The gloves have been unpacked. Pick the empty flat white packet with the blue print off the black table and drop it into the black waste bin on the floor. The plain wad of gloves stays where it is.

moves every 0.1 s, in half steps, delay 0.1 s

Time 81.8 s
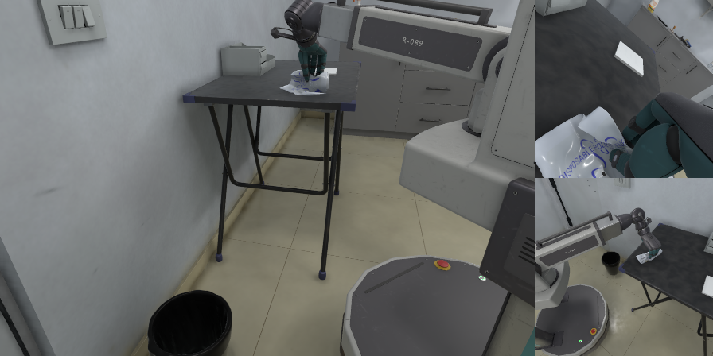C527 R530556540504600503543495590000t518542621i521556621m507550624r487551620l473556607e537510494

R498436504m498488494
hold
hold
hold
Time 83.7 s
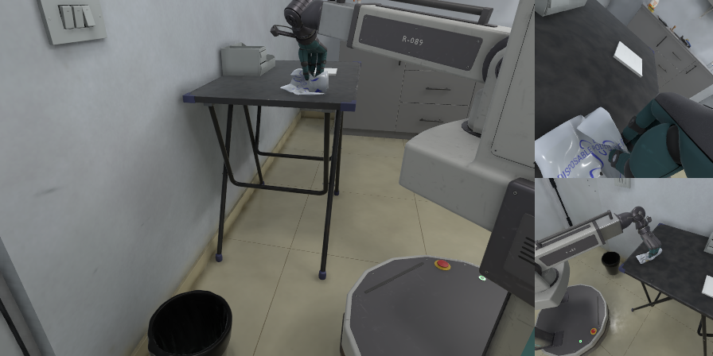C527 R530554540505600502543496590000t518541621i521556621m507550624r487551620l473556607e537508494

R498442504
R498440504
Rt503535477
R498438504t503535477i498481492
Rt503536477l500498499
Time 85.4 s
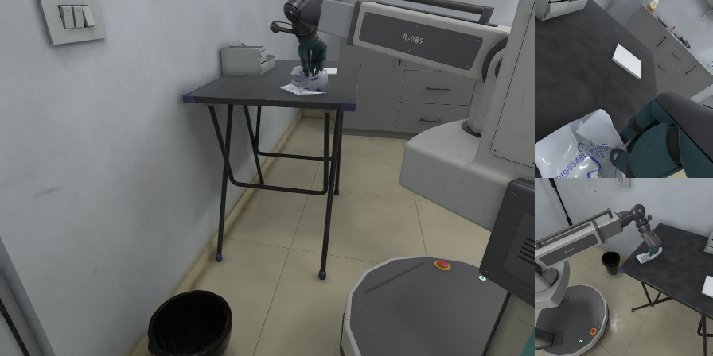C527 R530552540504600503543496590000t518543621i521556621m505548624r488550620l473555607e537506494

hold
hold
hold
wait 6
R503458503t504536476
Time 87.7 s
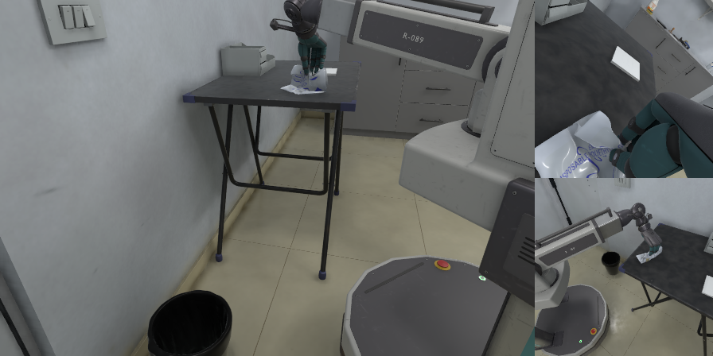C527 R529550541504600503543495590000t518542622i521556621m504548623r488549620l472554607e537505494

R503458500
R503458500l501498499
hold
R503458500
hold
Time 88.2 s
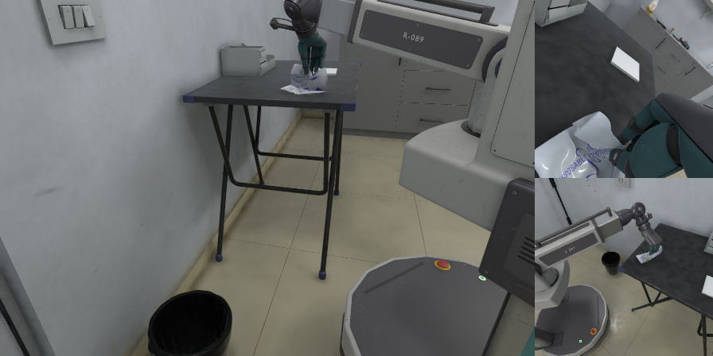C527 R529550541504600504543495590000t518542621i522556621m504548623r488549620l472554607e537504494

R503456500
hold
hold
R503454500
Rl500499500
hold
Rr500499500
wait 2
R504454499
hold
R504452499
hold
R504452499
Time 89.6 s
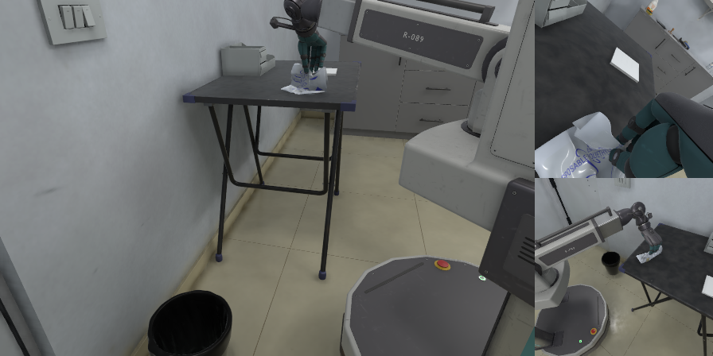C527 R529549541504600504543495590000t518542622i522556621m504547623r488549620l473553607e537504494

R503452500
R503450500
hold
R503450500l500498500
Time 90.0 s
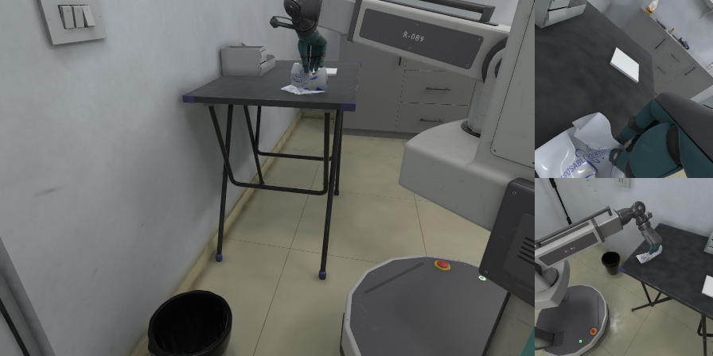C527 R529549541504600504543495590000t518542622i522556621m504547623r488549620l472553607e537503494

hold
R503450500
hold
R503450500
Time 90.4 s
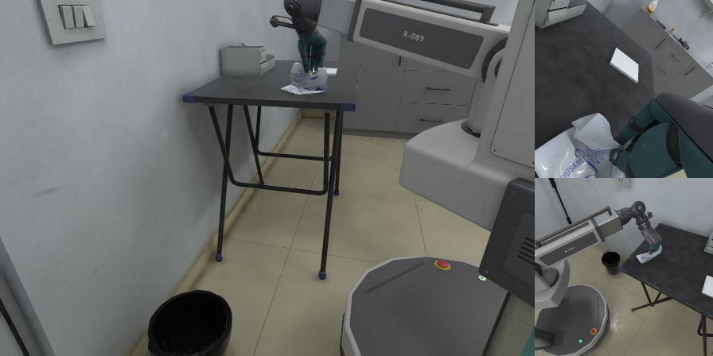C527 R529548540504600503543495590000t518542622i522556621m504546623r488549620l472553607e537503494

hold
hold
R503452500
hold
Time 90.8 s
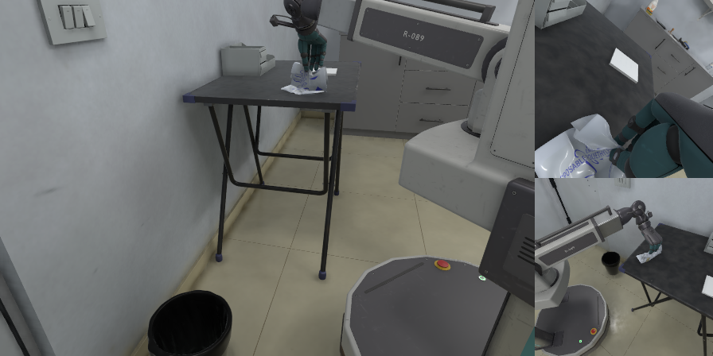C527 R529548540504600503543495590000t518543622i522556621m504546623r487549620l472553607e537503494

hold
R503454500
R503454500l501498499
R503454500
R503454500
R504452499
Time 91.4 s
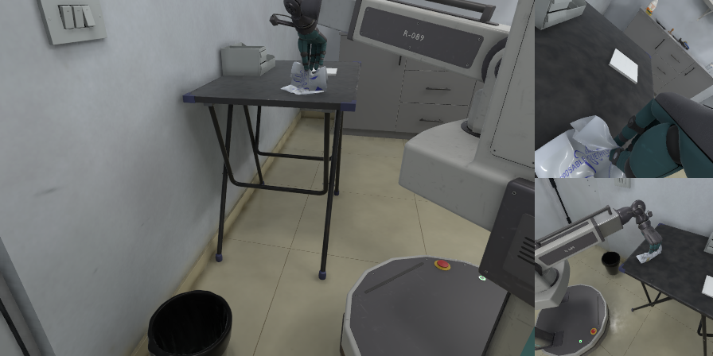C527 R529547540504600503543495590000t518543622i522556621m504546623r487549620l473552607e537502494

hold
R504452499
R504450499
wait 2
R504448499
hold
R503448500l500499500
R503448500
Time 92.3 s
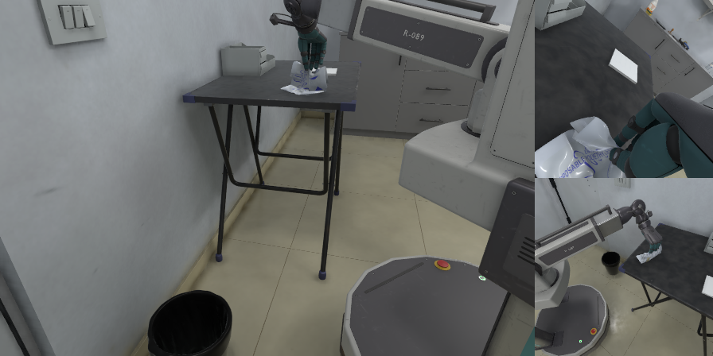C527 R529547540504600503543495590000t518543621i522557622m505546623r487549620l473552606e537502494

hold
hold
R498484469t503534478i497481492m501491494
R492512442t502530482i498483493m501492495
R492518436t501527484i498485494
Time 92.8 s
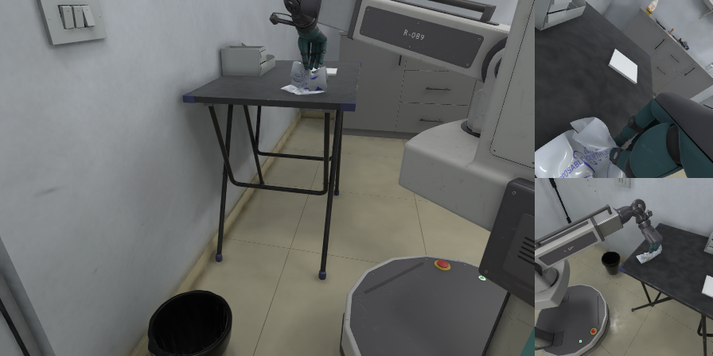C527 R529546540504600504543495590000t518543621i523556622m504546622r487549620l473552607e537502493

R491522435t501525486i496486495m501494496
Rt501524487m501495497
Rt501522489i496486495
R493518443t501520490
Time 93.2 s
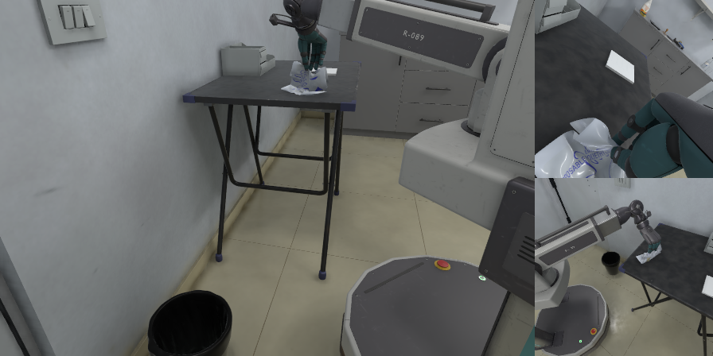C527 R529547539503600507545493589000t518546621i524558622m504545622r487549620l473552607e536503491

Ri497485495
R493516449t501519490
Rt501518490i497485495
R496510460m501495498
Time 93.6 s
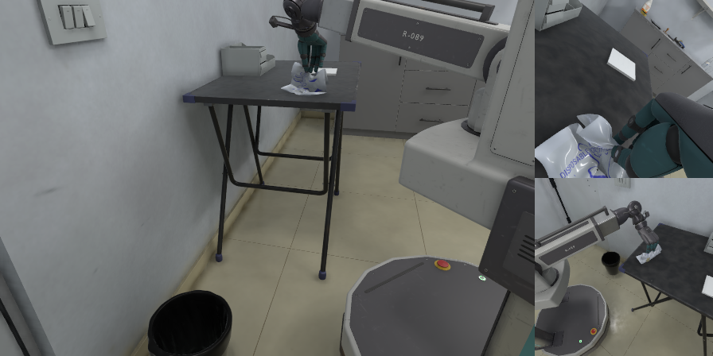C527 R529548536502600507545493589000t517547621i523560622m504546622r487550620l473552607e536504489

Rt501517491
R495506469
hold
R495502477
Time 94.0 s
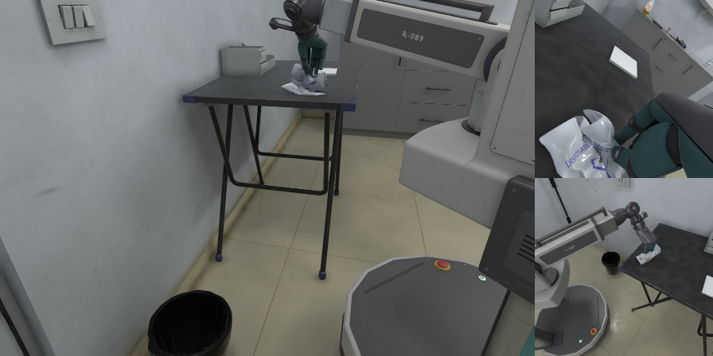C527 R528550534502600506544494589000t517547621i522560622m504546622r487549620l473552607e537505487

R496500481
hold
R496498484
hold
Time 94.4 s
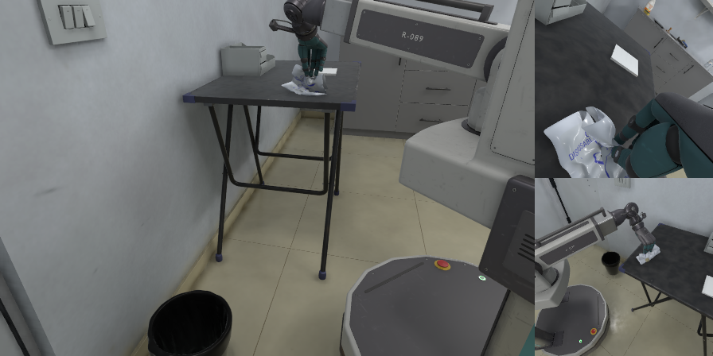C527 R528551533502600506544494590000t517547621i522560622m504546622r487549620l473552607e537506486

R496496487
R495496489
hold
R495494491
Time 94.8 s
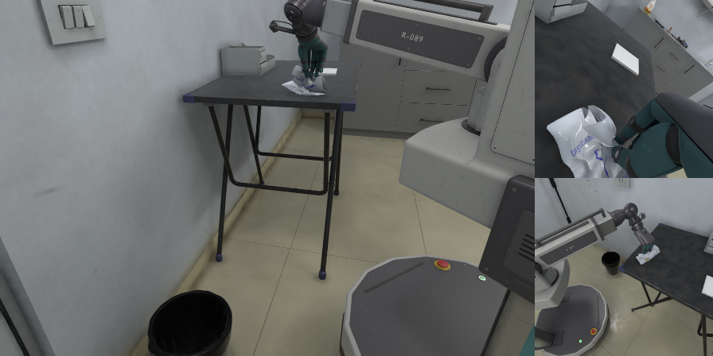C527 R528551532502600505544494590000t517547621i522560622m504546622r487549620l473552607e537506485

hold
R495492494
hold
R496490496
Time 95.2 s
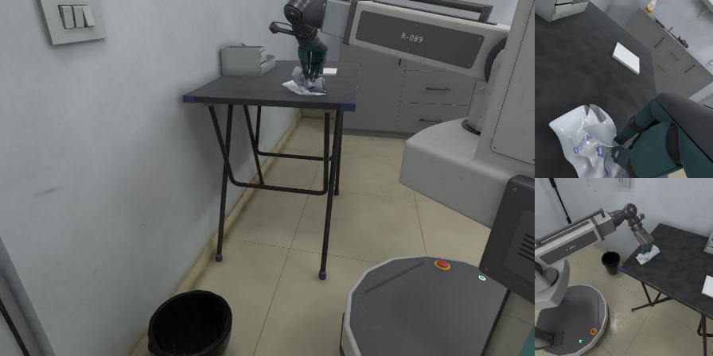C527 R528552531502600505543494590000t517547621i522560622m504546622r487549620l473552606e537507484

hold
hold
R497488497
R497490497
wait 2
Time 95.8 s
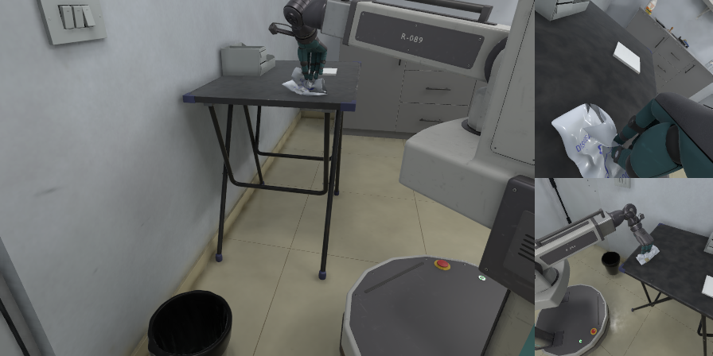C527 R528553530502600505543494590000t517547621i522560622m504546622r488549620l473551606e537507484

R499488499
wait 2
R500490497t501521488i498483494m501494496l500499500
R500492494t503528482i498478492m501492495
R500494492t503529481
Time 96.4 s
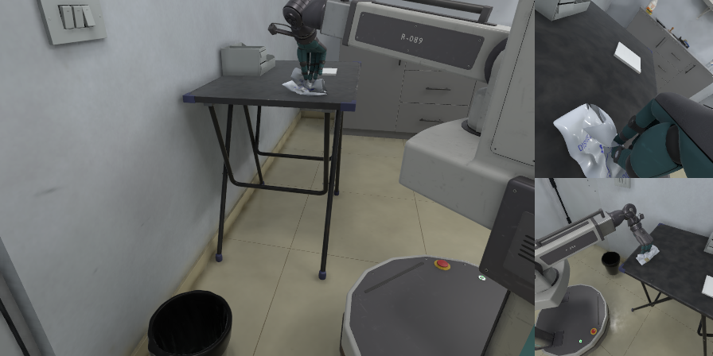C527 R528553530502600505543494590000t517547621i522560622m504546622r488548620l473551606e536507483

R500496489i498477491m501491495l500499500
R499498487
R499498484
R498500483m500490494l500499500
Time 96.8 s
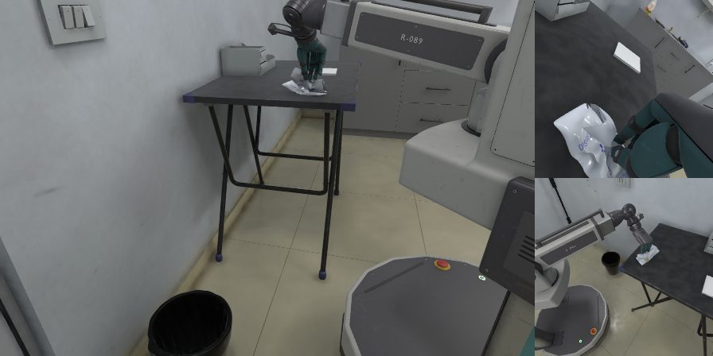C527 R527553529502600505543494590000t518547621i523559622m505547623r488548620l473551606e536507483

R496502481
R496504479
R495504477
R495506474
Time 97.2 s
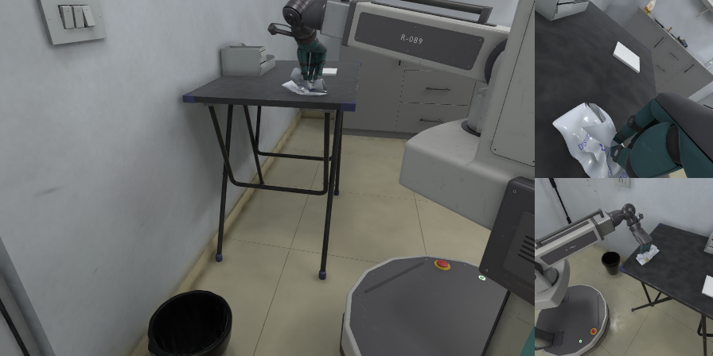C527 R528553529502600506544494590000t519547621i525559622m505546623r488548620l473551606e536508482

R495508474t502529481
R494508473l500499500
R492510471
R493510469
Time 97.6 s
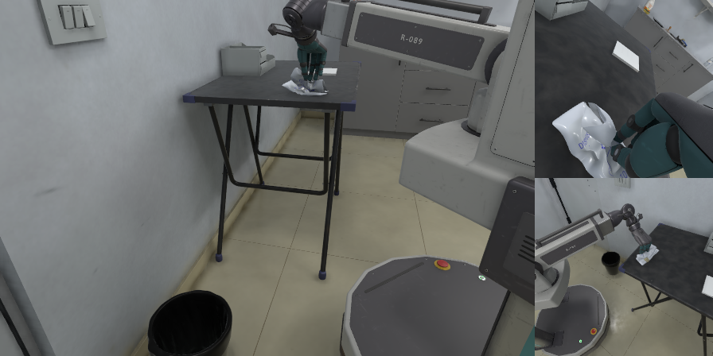C527 R528553528502600506544494589000t519548620i525559622m505545622r488549620l473551606e537508481

R493512469
R493512466
R491514464
R491514462
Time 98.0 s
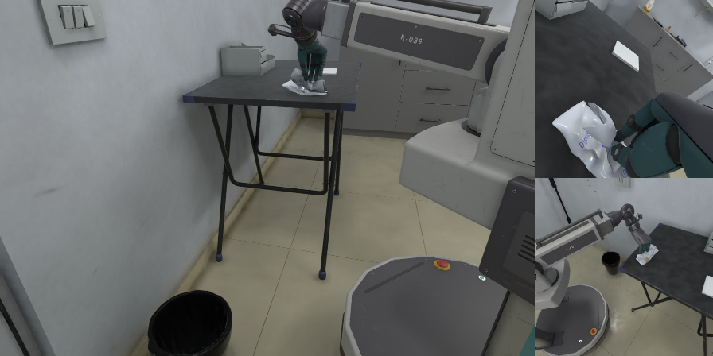C527 R528553527502600506544494589000t519549620i526560622m505544621r487549620l473551606e537508481

R490516460
R490518457
R489518456
R489520453
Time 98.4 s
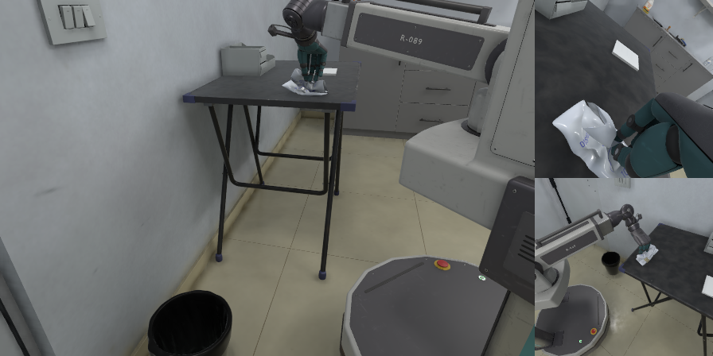C527 R528553527502600506545493589000t519549620i526560622m505544621r487549620l473551606e537508480

R489520450
R488522449
R488522446
R486524444t502526482
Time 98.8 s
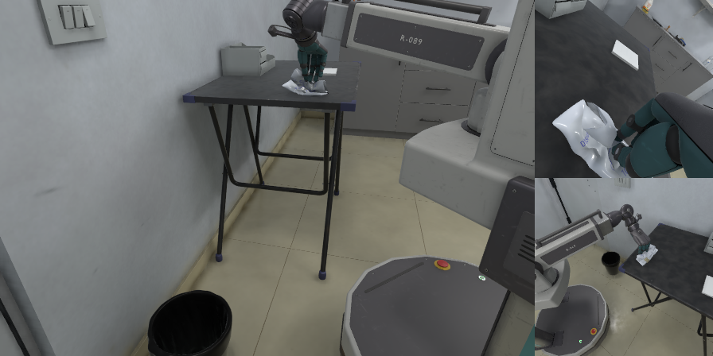C527 R528554526502600507545493589000t518550620i526560622m505543621r487549620l473551606e537509480

R486524442m500494497
hold
hold
hold
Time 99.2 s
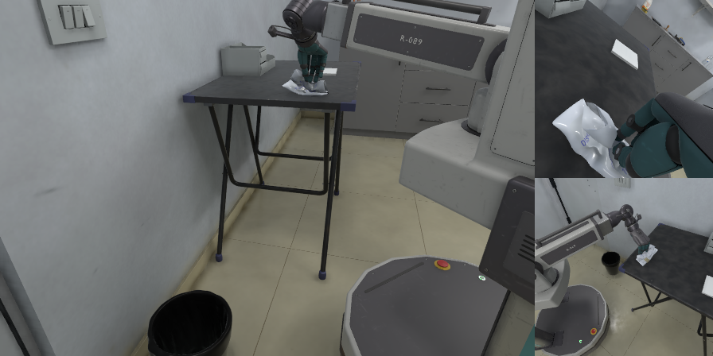C527 R528554526502600507545493589000t518550620i526560622m505543620r487549620l473551606e537509479

Ri493477491
R499498496500500500500
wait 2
R499496499
Rt503525483i493476491
R499496499t503524484i493477491m500495497
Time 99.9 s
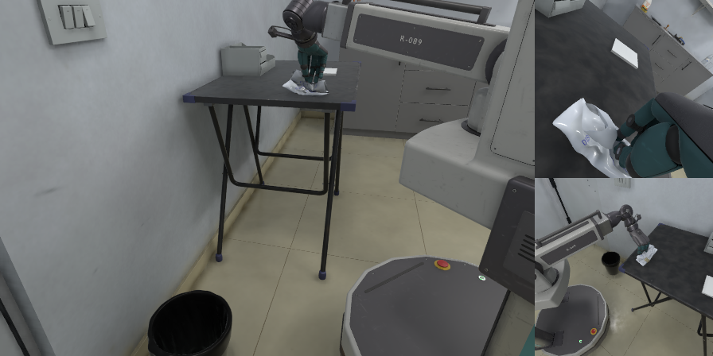C527 R528554525502600506546493589000t516552619i526561623m505542620r487549620l473550606e537509479

R496500493t503522486i493479492m500496498
R496502487t502520488m500497498
R495502486t502519489i494480493
R495504483t502518489
Rt502517490i495480493m500498499
R494504481
R494504481t503516490i495481493
R492506480t503516491
R492506480i495481494
R491506478
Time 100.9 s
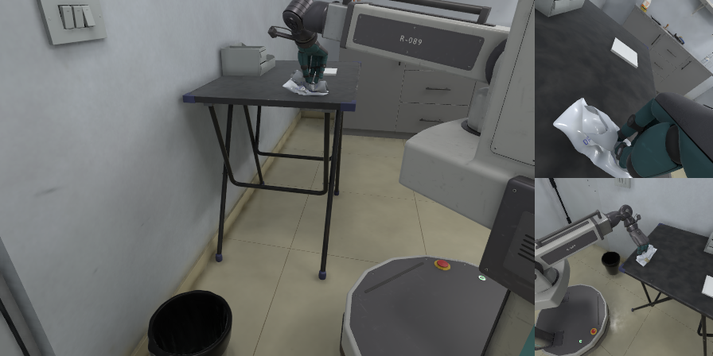C527 R528554525502600507546493588000t516552619i524561623m505542620r487549620l473550606e537509478

R492506477
Rt503515491
R491506476
R491508476
R490508474
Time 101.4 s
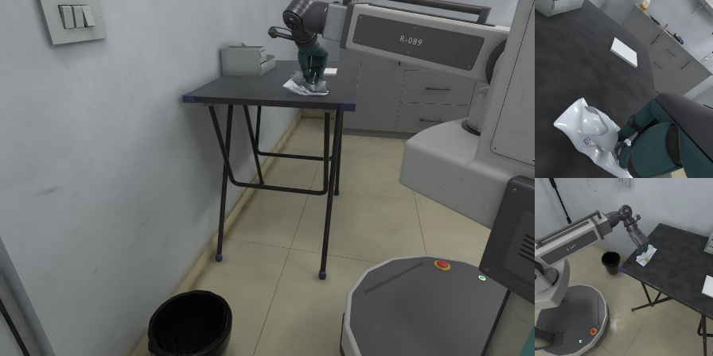C527 R528555525502600507546493588000t515552619i524561623m505541620r487549620l473550606e537509478

R490508474
R490508474
R488508473
R488508473
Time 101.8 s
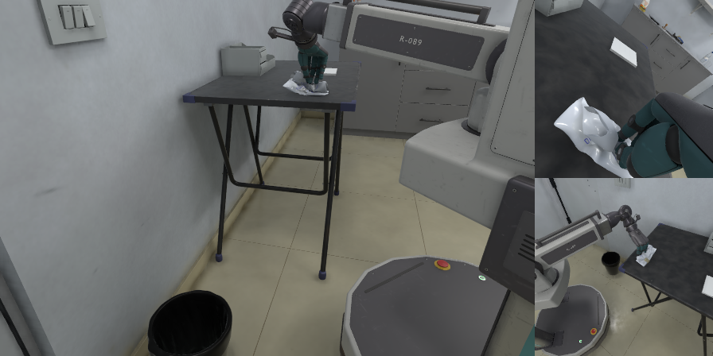C527 R528555524502600507547493588000t515552619i523562623m505541620r487549620l473550606e537510478

R488508473
R487508471
R488510470
hold
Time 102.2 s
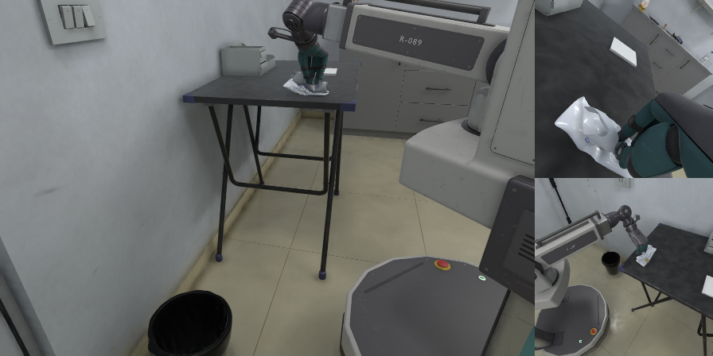C527 R528555524502600508547493588000t515552619i523562623m505541620r487549620l473550606e537510477

R487510468
R486510467
Rm500499500
R486510467
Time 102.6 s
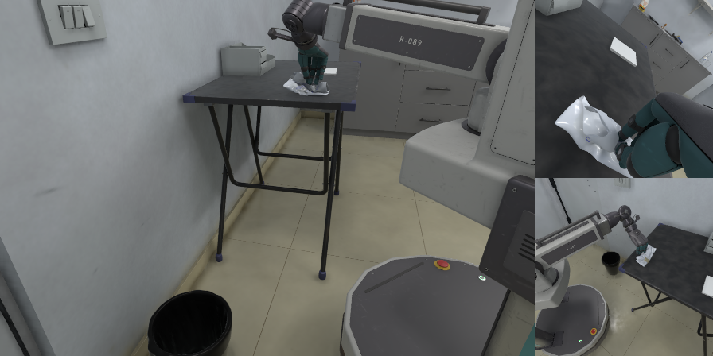C527 R528555523502600508547492588000t515552619i523562623m505541620r487549620l473550606e537510477

R484510466
R484510466
R484510466
R484512463
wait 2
R483510461t505524484i497474491m500496498
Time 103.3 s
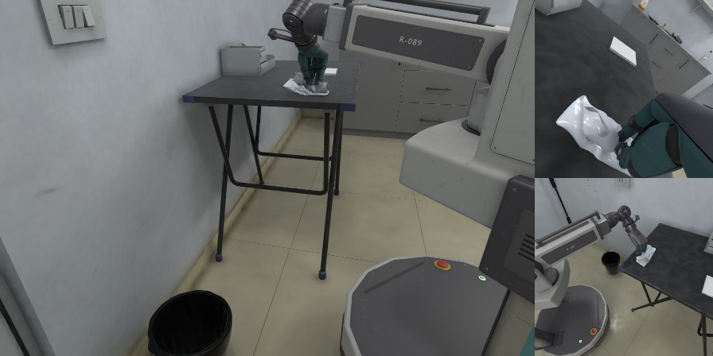C527 R528555523502600508547492588000t515552619i523562623m505541620r487549620l473550606e537510476

R483510461t506527480i497472489m500495497l500498500
R483506467
Rt506528480
R485500475
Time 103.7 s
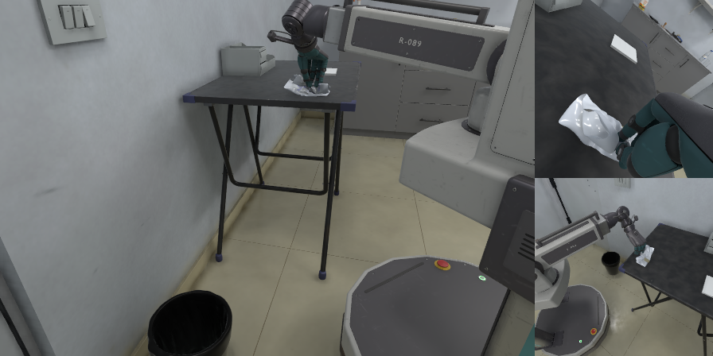C527 R527557521502600507547493588000t515552619i523562623m505541620r487549620l473550606e536511474

hold
R485498478
R485496478
R485496478
hold
R485496478
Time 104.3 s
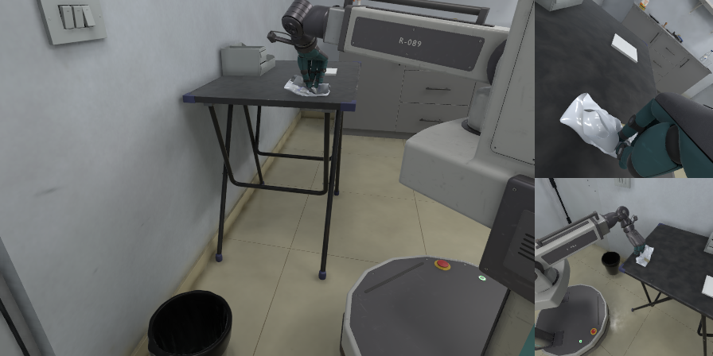C527 R527557520502600507547493588000t515553619i523562623m505541620r487549620l473550606e536511474

R485494478
hold
R484494480
R484494480
R484492480
hold
R484492477
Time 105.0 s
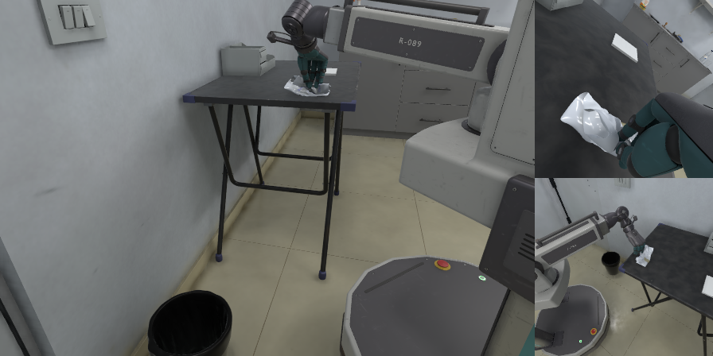C527 R527557519502600507547493588000t515553619i523562623m505541620r487549620l473550606e536511473

hold
hold
R486488488
hold
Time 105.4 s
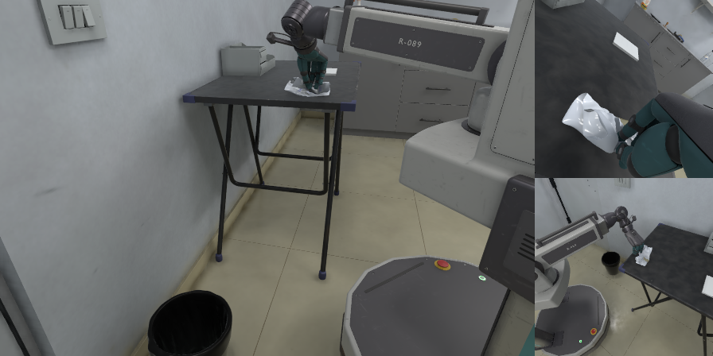C527 R527558517502600506546493588000t515553619i523562623m505541620r487549620l473549606e536512472

R486486491
hold
hold
hold
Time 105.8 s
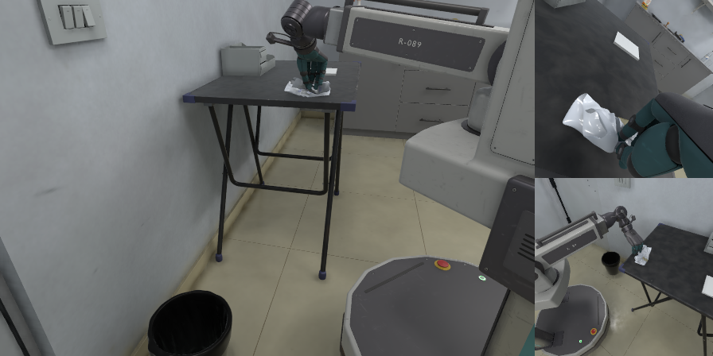C527 R527558516502600506546494589000t514553619i522562623m505541620r487549620l473549606e536512471

R489488500
hold
hold
hold
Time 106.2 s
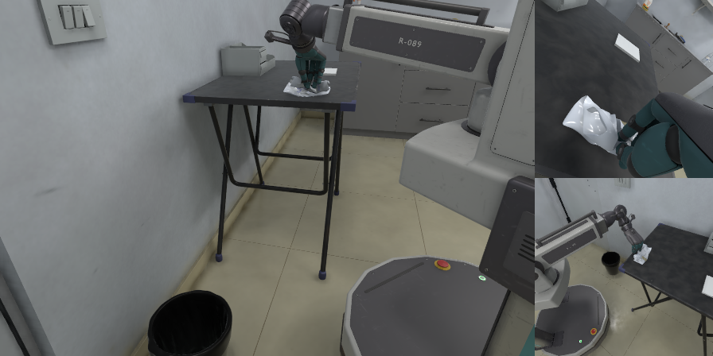C527 R525556516502600506545494589000t514553619i522562623m505541620r488548620l473549606e535511471

R500496503
R500498503
R501500504
R503502503
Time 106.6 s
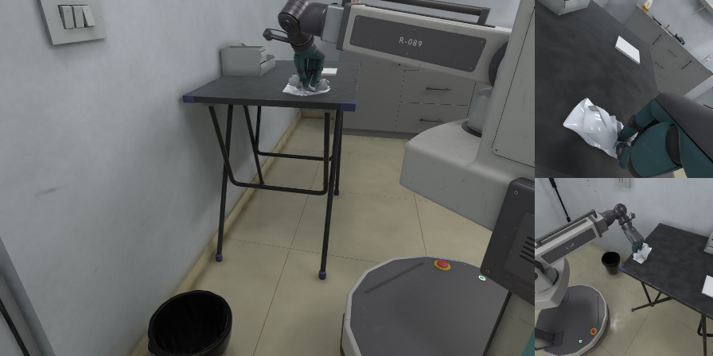C527 R524555516502600507545493589000t514553619i522562623m505541619r488548620l473549606e534510471

hold
R504504504
hold
hold
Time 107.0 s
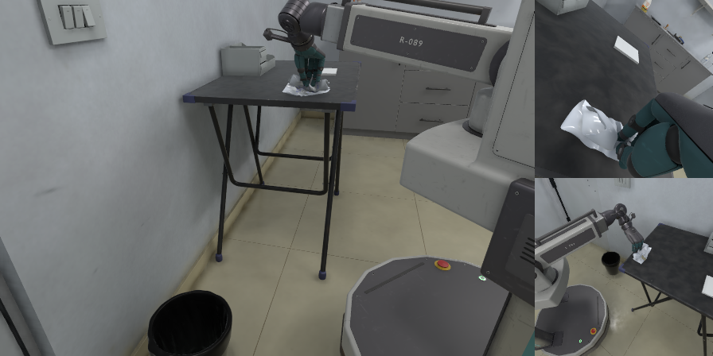C527 R525555516502600507546493589000t514553619i522562623m505541619r488548620l473549606e535510472

hold
hold
hold
R499496499
